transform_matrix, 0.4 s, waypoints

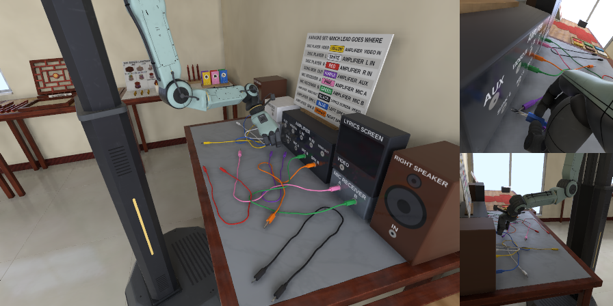R 497 -136 831, 27 -11 -96, -37 -93 0, 1, tips 24 41 128, 24 68 131, 8 54 75, -13 52 67. Base. Camera -145 -803 1310, 45 75 -49, 84 -54 -6
matrix: 0.889 -0.369 0.271 0.497 -0.351 -0.930 -0.111 -0.136 0.293 0.004 -0.956 0.831; gripper: 0.001; thumb: 0.024 0.041 0.128; index: 0.024 0.068 0.131; middle: 0.008 0.054 0.075; ring: -0.013 0.052 0.067
base: 0.000 0.000 0.000

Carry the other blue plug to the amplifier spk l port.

matrix: 0.889 -0.369 0.271 0.511 -0.352 -0.930 -0.111 -0.140 0.293 0.004 -0.956 0.830; gripper: 0.000; thumb: 0.025 0.049 0.124; index: 0.026 0.060 0.126; middle: 0.008 0.055 0.074
